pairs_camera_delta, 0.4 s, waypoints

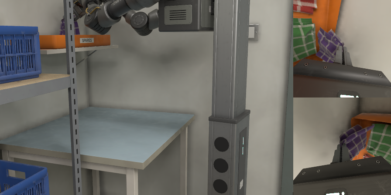R -401 -453 1923, -81 57 14, 58 82 -2, 3. L -432 -431 1822, -68 49 55, -58 -82 2, 3. Base. Camera 1236, -1 -98 -18

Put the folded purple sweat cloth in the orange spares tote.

R: position x=+102 y=+59 z=-32 rotation rx=-0.9 ry=+10.6 rz=-6.4 grip=-3 | L: position x=+88 y=+61 z=-28 rotation rx=-3.0 ry=+8.3 rz=-6.1 grip=-3 | base forward=+0 left=+0 turn_left=+0.0
